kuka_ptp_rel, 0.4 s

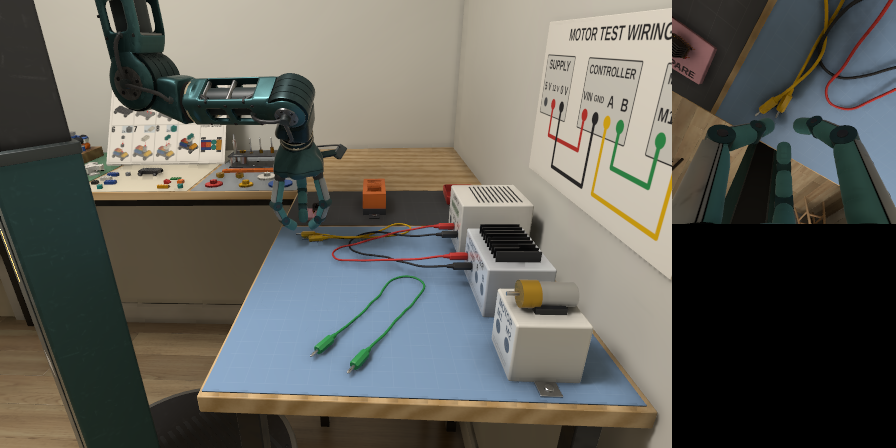R joints 60 -5 96 39 -102 76, 262 -176 53, 0 0 -100, -66 -75 0, 27, tips 0 -22 152, 19 11 152, -19 11 152. Torso joints 826. Base. Camera -211 -781 364, 63 68 -39, 72 -69 -3

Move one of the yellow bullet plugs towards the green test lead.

PTP_REL {A1 0.36, A2 -0.09, A3 -6.94, A4 -0.99, A5 4.55, A6 -5.59}
GRIP(26.8)
